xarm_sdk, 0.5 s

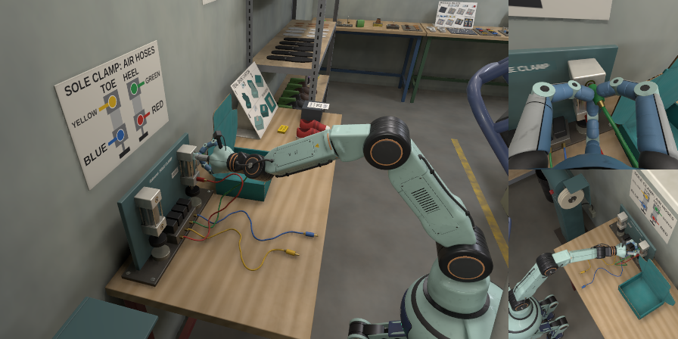R 762 -102 235, 93 -33 -18, -37 -83 -42, 9, tips 0 -8 127, 12 7 132, -14 7 132. Base. Camera 310 755 810, 24 -80 -55, -96 -29 1
arm.set_servo_cartesian([761.8, -102.5, 235.0, -113.1, -62.8, -88.5])
arm.set_gripper_position(53)
arm.move_thumb(0.0, -7.7, 127.4)
arm.move_index(12.5, 6.7, 132.4)
arm.move_middle(-13.9, 6.8, 132.0)
base.move(0.0, 0.0, 0.0)

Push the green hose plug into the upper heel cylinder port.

arm.set_servo_cartesian([757.1, -103.5, 234.4, -113.2, -62.7, -88.4])
arm.set_gripper_position(158)
arm.move_thumb(0.0, -17.7, 131.9)
arm.move_index(16.0, 9.4, 132.6)
arm.move_middle(-17.2, 10.4, 132.1)
base.move(-0.3, 0.0, 0.0)
